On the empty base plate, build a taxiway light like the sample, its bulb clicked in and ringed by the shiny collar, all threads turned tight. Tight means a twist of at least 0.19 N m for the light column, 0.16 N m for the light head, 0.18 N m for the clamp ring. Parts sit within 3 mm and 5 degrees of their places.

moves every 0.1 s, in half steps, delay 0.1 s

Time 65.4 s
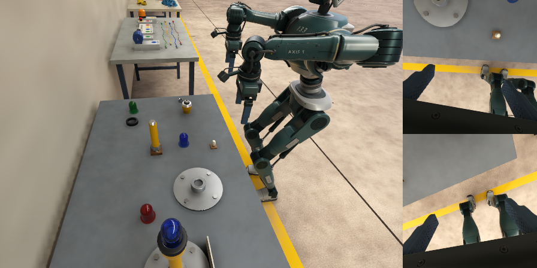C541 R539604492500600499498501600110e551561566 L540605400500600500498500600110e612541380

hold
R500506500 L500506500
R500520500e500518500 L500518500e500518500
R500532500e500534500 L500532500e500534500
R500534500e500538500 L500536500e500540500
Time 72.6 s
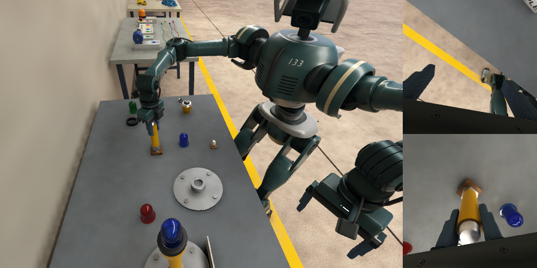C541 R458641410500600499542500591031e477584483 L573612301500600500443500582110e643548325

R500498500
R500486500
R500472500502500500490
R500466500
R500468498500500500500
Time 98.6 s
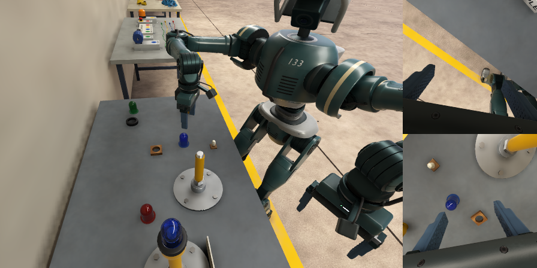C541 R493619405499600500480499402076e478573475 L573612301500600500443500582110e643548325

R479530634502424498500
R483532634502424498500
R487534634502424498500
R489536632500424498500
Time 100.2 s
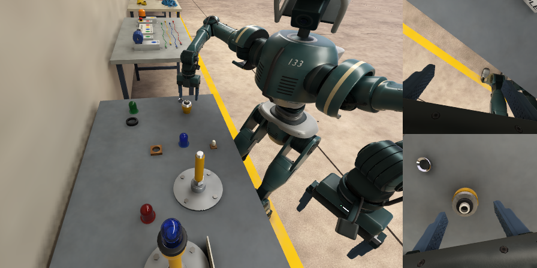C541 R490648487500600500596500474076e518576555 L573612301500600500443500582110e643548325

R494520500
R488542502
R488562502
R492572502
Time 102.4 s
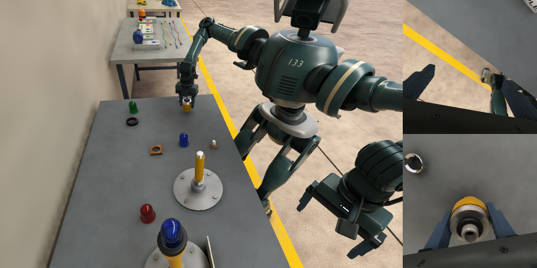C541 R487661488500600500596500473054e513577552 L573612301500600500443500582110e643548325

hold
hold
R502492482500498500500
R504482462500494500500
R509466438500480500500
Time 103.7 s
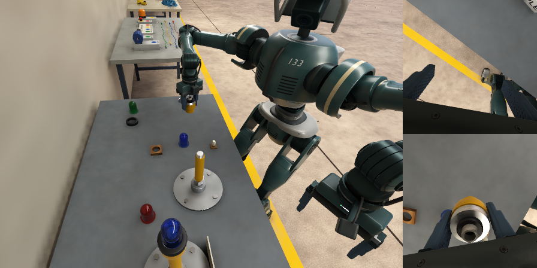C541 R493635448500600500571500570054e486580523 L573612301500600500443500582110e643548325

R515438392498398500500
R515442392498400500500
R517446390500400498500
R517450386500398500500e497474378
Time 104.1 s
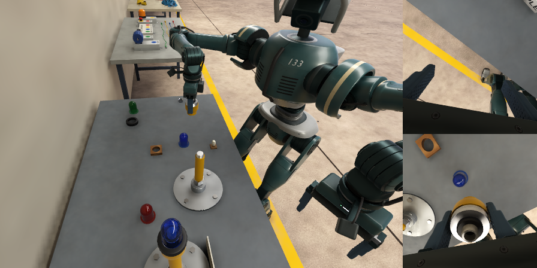C541 R496621425500600500503500600054e477576497 L573612301500600500443500582110e643548325

R519456384498398500500e507474384
R517462384498398500500e517480386
R517468382498398500500e527484386
R517476378500398500500e539484384
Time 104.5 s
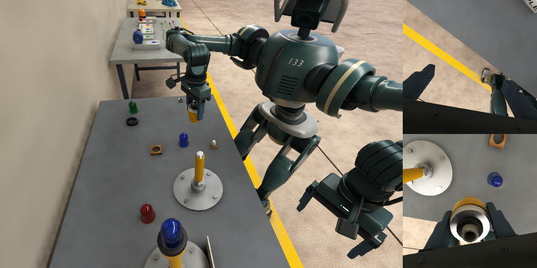C541 R500612400500600500433500574054e478571471 L573612301500600500443500582110e643548325

R519486376500404500500
R517500384498424500500
R513512400498448500500
R507522430498472502500
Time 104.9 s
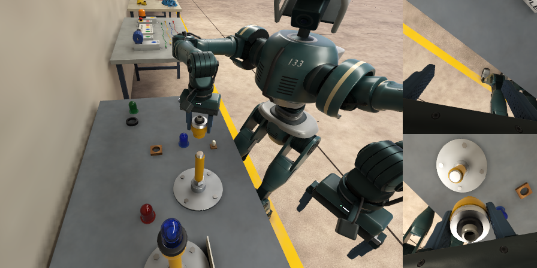C541 R504608374501600501401501516054e488568446 L573612301500600500443500582110e643548325

R504526460498490502500
R500518484
hold
hold
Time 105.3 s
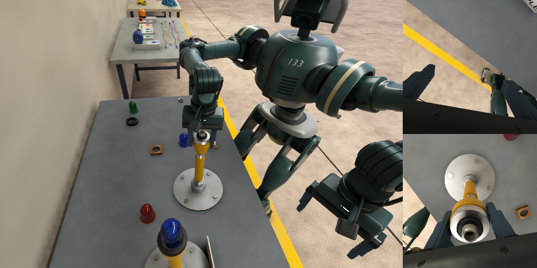C541 R506613364500600500400500503054e494570438 L573612301500600500443500582110e643548325

R498500500500500500500
hold
hold
R500504498
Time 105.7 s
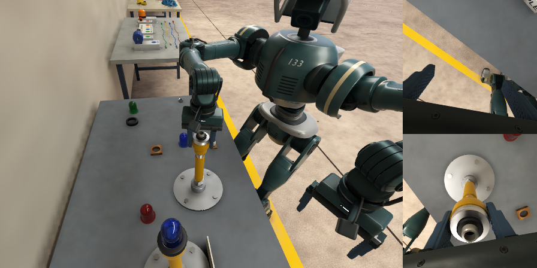C541 R506613364500600500400500503054e494570438 L573612301500600500443500582110e643548325

R498512496
R498516498
R500516500
R500514500
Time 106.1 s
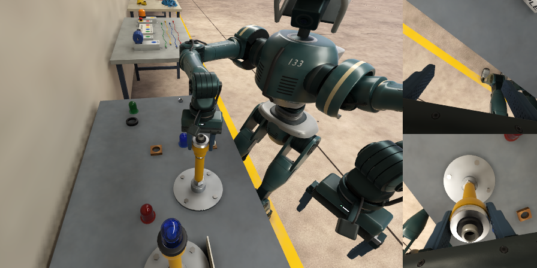C541 R505616363500600500400500503054e495571437 L573612301500600500443500582110e643548325

R500514500500506500500
R500508500500548500500
R500506498500594502500
R500506498500618502500
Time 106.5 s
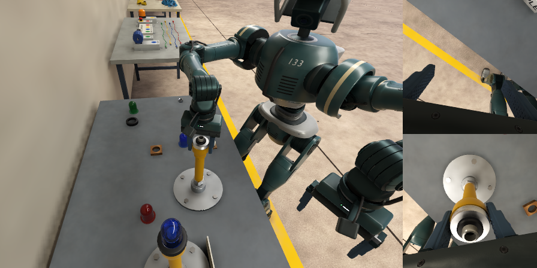C541 R505618364500600500407500536054e494572437 L573612301500600500443500582110e643548325

R498506498500622502500
R500506498500622502500
R500506498500622502500
R500506498500622502500
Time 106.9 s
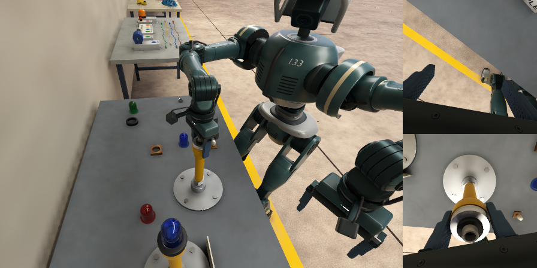C541 R505618364501600500460501592054e494572438 L573612301500600500443500582110e643548325

R500506498500624504500
R500506498500624504500
R500506498500622502500
R500506498500622502500
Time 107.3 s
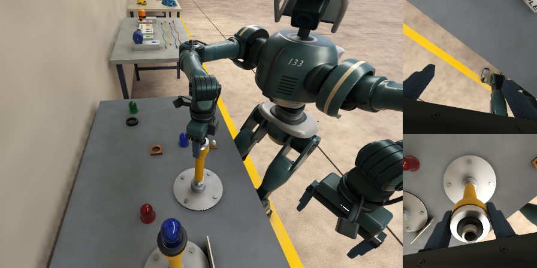C541 R505618364500600500547500588054e494572438 L573612301500600500443500582110e643548325

R500506498500622502500
R500506498500622502500
R500506498500622502500
R500506498500622502500
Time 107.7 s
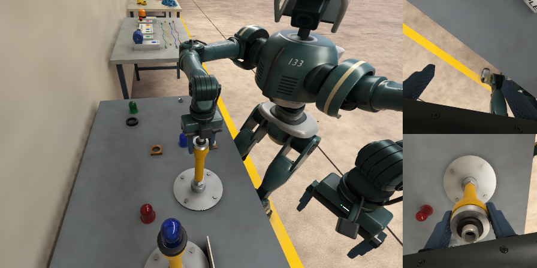C541 R505618364501600500598499518054e494572438 L573612301500600500443500582110e643548325

R498506498500622502500
R498506498500622502500
R498506498502622502500
R498506498502622502500
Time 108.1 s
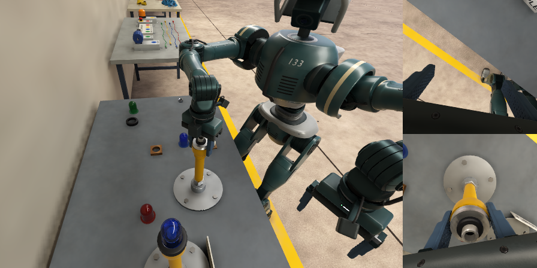C541 R506618364501600499576499435054e494571438 L573612301500600500443500582110e643548325

R498506498502624502500
R498506498502624502500
R498506498502622502500
R498506498502622502500
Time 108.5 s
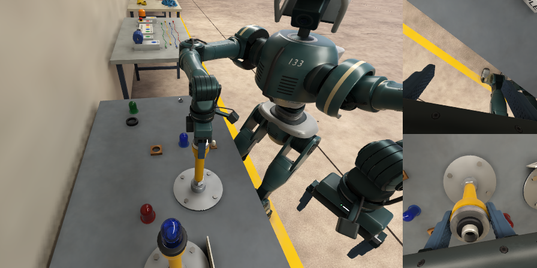C541 R506618364501600499495499400054e494571438 L573612301500600500443500582110e643548325

R498506498502622502500
R498506498502622502500
R498506498502614502500
R498506500502574500500
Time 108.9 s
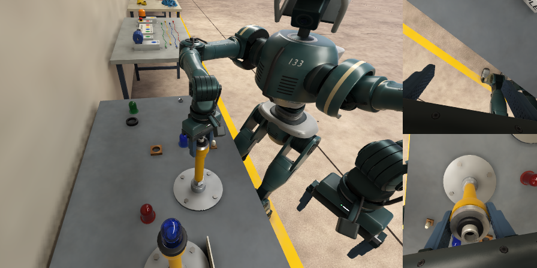C541 R506618364500600499420500441054e494570438 L573612301500600500443500582110e643548325

hold
hold
hold
R500506498502502500512
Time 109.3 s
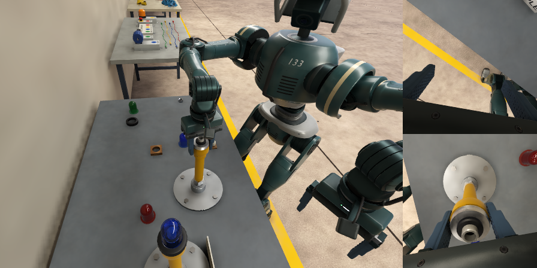C541 R505618364500600499409500459054e494570438 L573612301500600500443500582110e643548325

hold
R500504500500500500500
hold
R500498502500472500500
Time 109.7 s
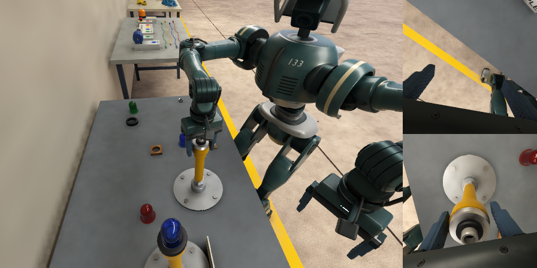C541 R505619363500600500408500460066e494570438 L573612301500600500443500582110e643548325

R500496504502426500500
R500496506502392500500
R500498504500380498500
R500500502500378498500
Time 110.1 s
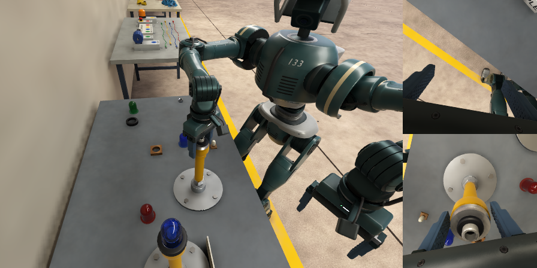C541 R505618364500600500446500416066e494570438 L573612301500600500443500582110e643548325

R500500500500380500500
R500500500500380500500
R500500500500378498500
R500502500502378498500
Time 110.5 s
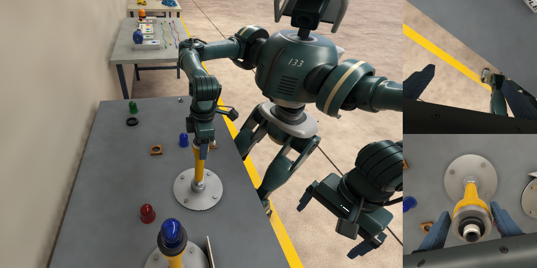C541 R505618364500600500532500405066e494570439 L573612301500600500443500582110e643548325

R500502500500380500500
R500500500500380500500
R498498500500378500500
R500500498500378500500
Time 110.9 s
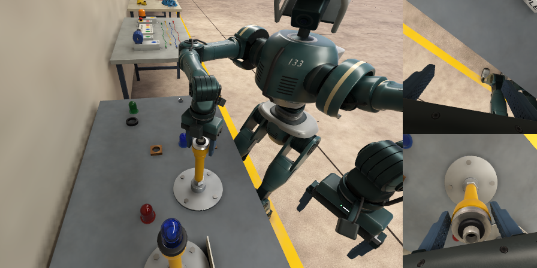C541 R505618364500600500594500466066e494571439 L573612301500600500443500582110e643548325

R500500500500380498500
R500500500500380498500
R500500500500378500500
R500500500500378500500
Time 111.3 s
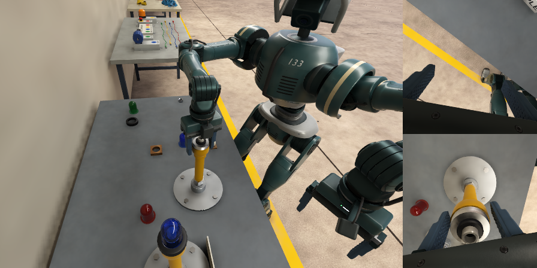C541 R505618364500600500585500552066e494571439 L573612301500600500443500582110e643548325

R500500500502380500500
R500500500502380498500
R500502498500378498500
R500500500500378498500
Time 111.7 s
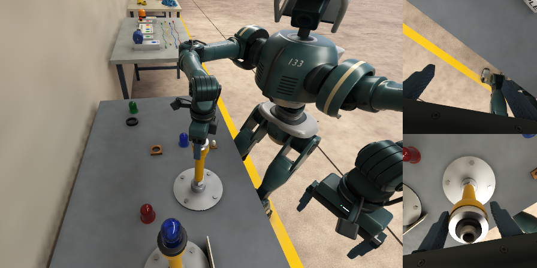C541 R505618364500600500500500600066e494572438 L573612301500600500443500582110e643548325

R500500500500380500500
R500500500500380500500
R500500500500378500500
R500500500502378500500
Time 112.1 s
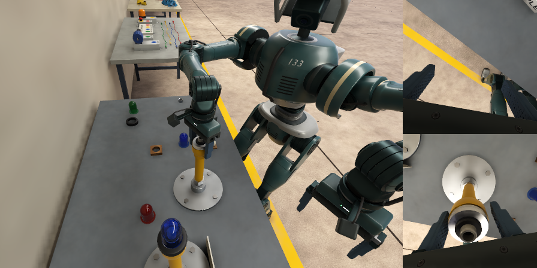C541 R505618364500600499430500571066e494572438 L573612301500600500443500582110e643548325

R500502500502380500500
R500502500502406498482
R500500500500454498500
R502500500500488500500
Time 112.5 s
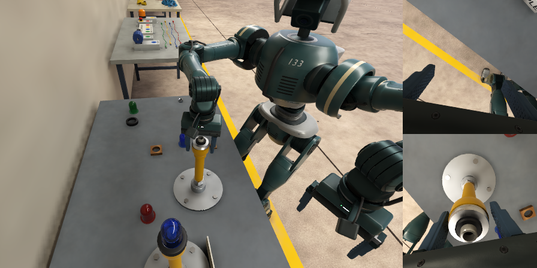C541 R505618364500600500400500504060e494572438 L573612301500600500443500582110e643548325

hold
hold
hold
R498500500500528502492
R498500500500574502500
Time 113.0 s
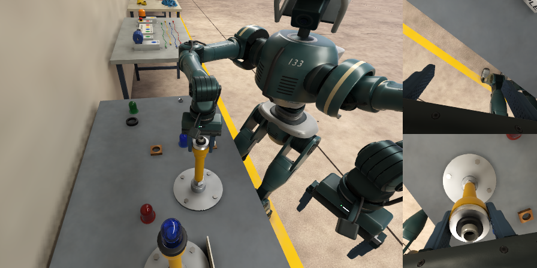C541 R505618364500600500400500504053e494572438 L573612301500600500443500582110e643548325

R498500500500608502500
R498500500500620502500
R498500502500622502500
R498500502500622502500
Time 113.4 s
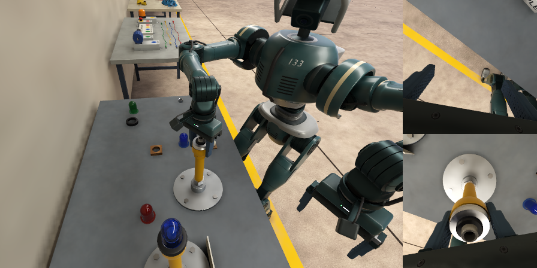C541 R506618364501600500441501581053e494572438 L573612301500600500443500582110e643548325

R496500502500622502500
R496500502502622504500
R496500502502622504500
R496500504502620502500
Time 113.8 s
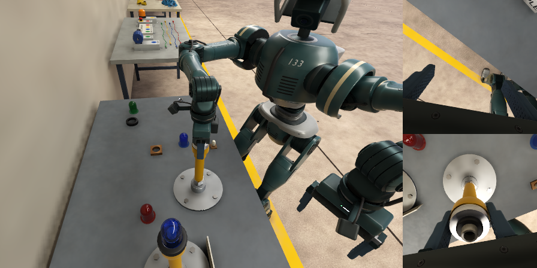C541 R506618364501600499516501599053e494572438 L573612301500600500443500582110e643548325

R496500504502620502500e500506500
R496500506502622502500
R496500506502622502500
R498500506502622502500
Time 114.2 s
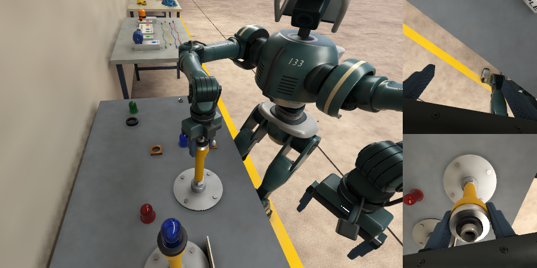C541 R506618363500600499592500539053e494572438 L573612301500600500443500582110e643548325

R498500506502622502500
R498500506502622502500
R498500506500622502500
R500500506500620502500
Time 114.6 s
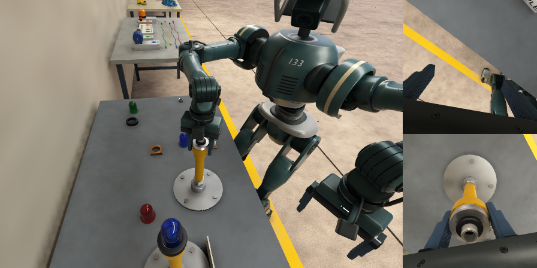C541 R505619363501600499593499462053e494572438 L573612301500600500443500582110e643548325

R500500506502620502500
R500500506502620502500
R500500506502622502500
R500500506502622502500
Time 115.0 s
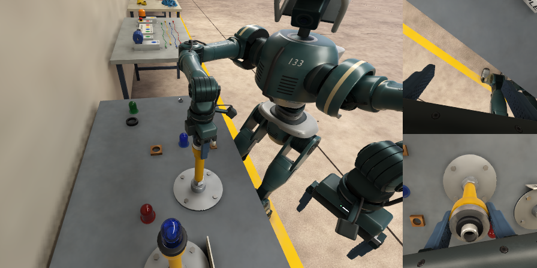C541 R505619364501600499528499404053e494572438 L573612301500600500443500582110e643548325

R500500506502620502500
R502500504502620502500
R502498504502622502500
R500498504502622502500
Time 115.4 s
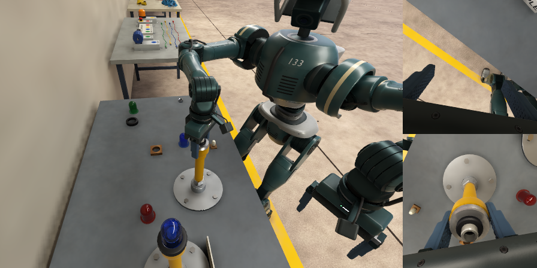C541 R505619364500600499443499418053e493571439 L573612301500600500443500582110e643548325

R500498504502594500500
R500498502500546500500
hold
hold
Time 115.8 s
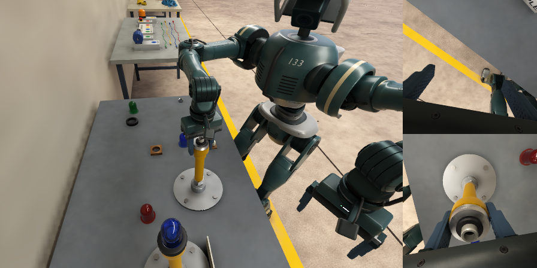C541 R505619364500600499408500460053e493571439 L573612301500600500443500582110e643548325

R500498502502500500512
hold
hold
hold
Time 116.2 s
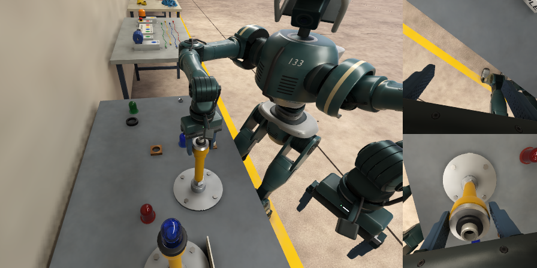C541 R505619364500600500408500460065e494571438 L573612301500600500443500582110e643548325

R500500500500492500500
R500500500500450500500
R500500500500404500500
R500500500500382498500
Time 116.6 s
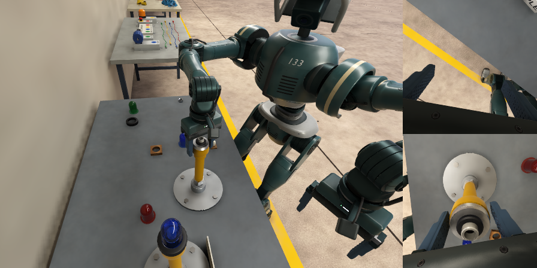C541 R505618364500600500421500438065e494571438 L573612301500600500443500582110e643548325

R500500500500380498500
R500500500500380500500
R500502500500378500500
R500502500500378500500
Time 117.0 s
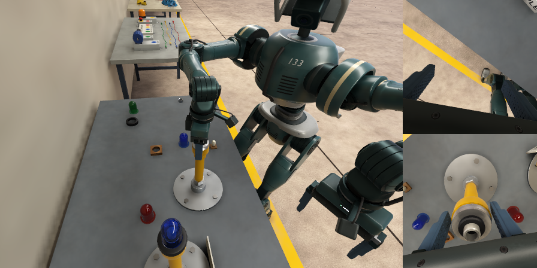C541 R505619364500600500499500400065e493571439 L573612301500600500443500582110e643548325

R500500500500380498500
R500500498500380498500
R500500498500380500500
R500500500500378500500
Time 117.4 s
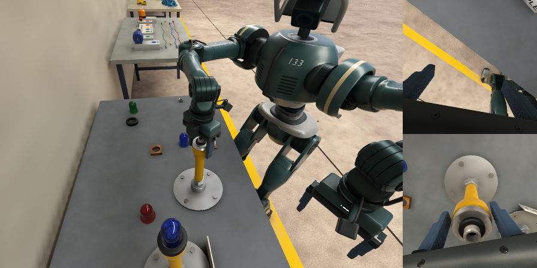C541 R505619364500600500577500437065e493572439 L573612301500600500443500582110e643548325

R500500500500378500500
R500500500502378498500
R500500500502378498500
R502500500500380498500
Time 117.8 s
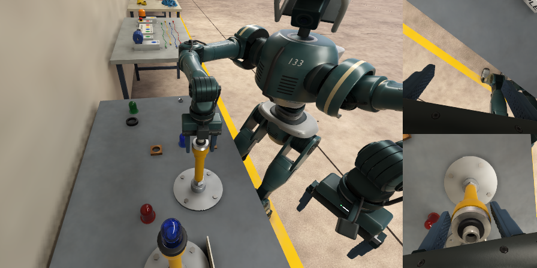C541 R505619364500600500598500522065e494572438 L573612301500600500443500582110e643548325

R502500500500380500500
R500500500500378500500
R500500500500378498500
R500500500500380498500
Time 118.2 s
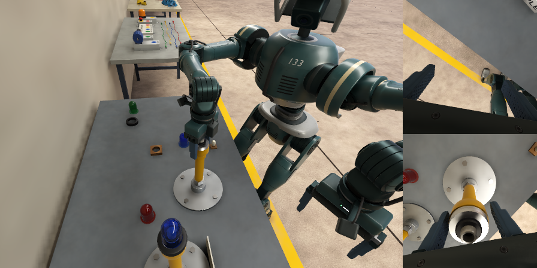C541 R505619364500600500544500590065e494572438 L573612301500600500443500582110e643548325

R500500500500380500500
R500500500500378500500
R498500500502378500500
R498500500502380500500
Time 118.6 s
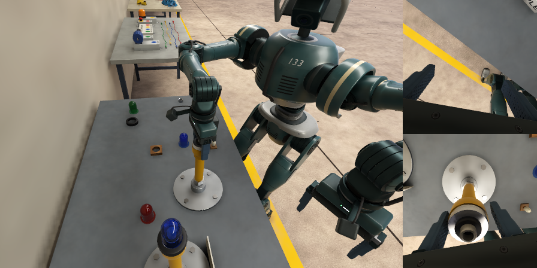C541 R505619364500600500447500585065e494572438 L573612301500600500443500582110e643548325

R500500500500380498500
R500500500500380498500
R500502500500388500482
R500500500500428500500
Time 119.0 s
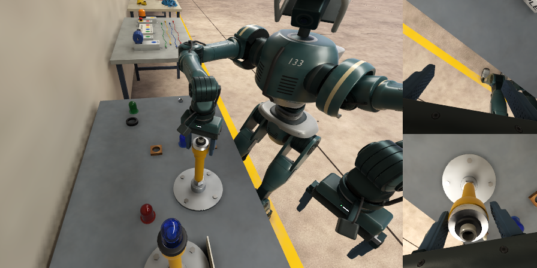C541 R505619364500600500403500524065e493572438 L573612301500600500443500582110e643548325

R500500500
R500500500500496500500
R500500500500508500500
R500500500500550500492
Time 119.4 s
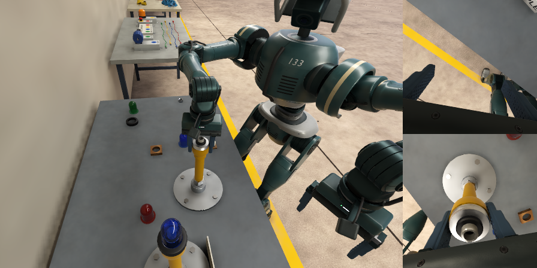C541 R505619364500600500400500504054e493573438 L573612301500600500443500582110e643548325

R500500500500596500500
R498500500500616502500
R498500500500620502500
R496500500500622502500
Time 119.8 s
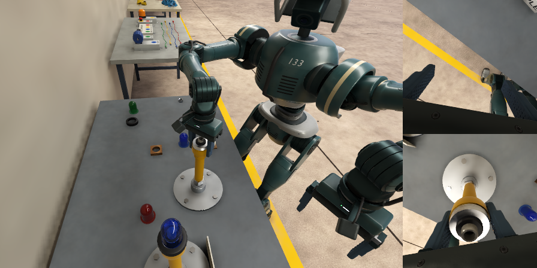C541 R506619364501600500424501565053e494572438 L573612301500600500443500582110e643548325

R496500502500622502500
R496500502500622502500
R496500502502622502500
R496500504502622502500
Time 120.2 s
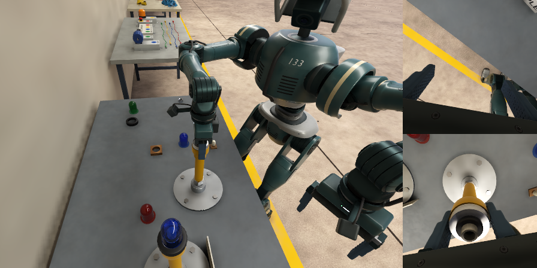C541 R506619364501600499515500599053e494572438 L573612301500600500443500582110e643548325

R496500504502620502500
R496500506502620502500
R496500506502622502500
R496500506502622502500e500502500
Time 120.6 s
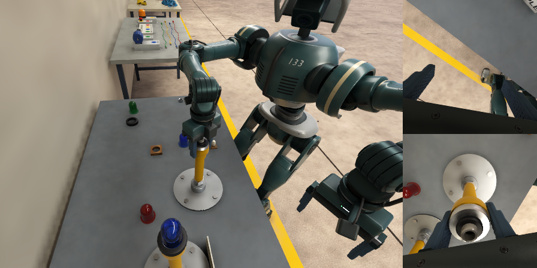C541 R506619363501600499580500559053e494572438 L573612301500600500443500582110e643548325

R496500508502622502500
R498500508502622502500
R498500508502622502500
R500500508502620502500
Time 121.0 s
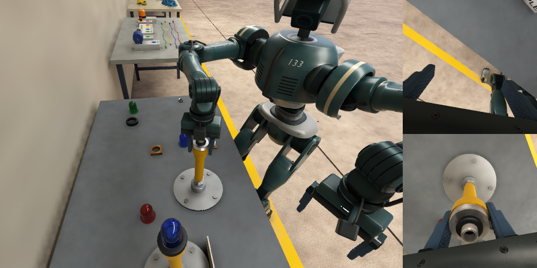C541 R505619363501600499596499473053e494572438 L573612301500600500443500582110e643548325

R500500508502620502500
R500500508502620500500
R502500508502622500500
R502498506502622500500
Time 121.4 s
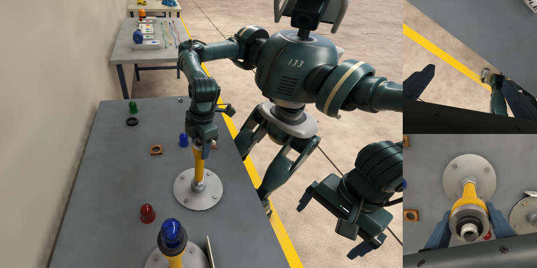C541 R505619364500600499539499408053e493572439 L573612301500600500443500582110e643548325

R502498506502620500500
R502498506502620500500
R502498504502620500500
R502498504502620500500
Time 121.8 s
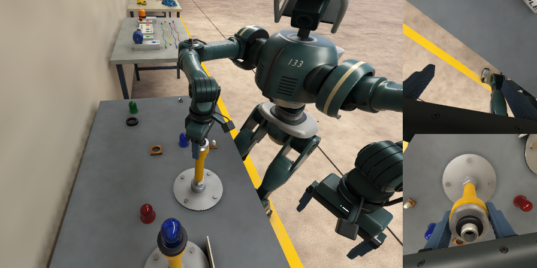C541 R505619364500600499443499418053e493571439 L573612301500600500443500582110e643548325

R502498502502614500500
R502498502502572500500
R500498502502526500500
hold
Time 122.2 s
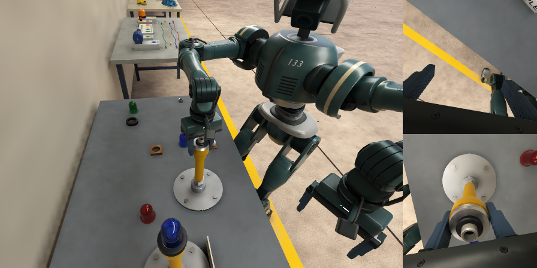C541 R505619364500600499409500459053e494570439 L573612301500600500443500582110e643548325

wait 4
R502496502
hold
hold
hold
R500496502500500500512
hold
hold
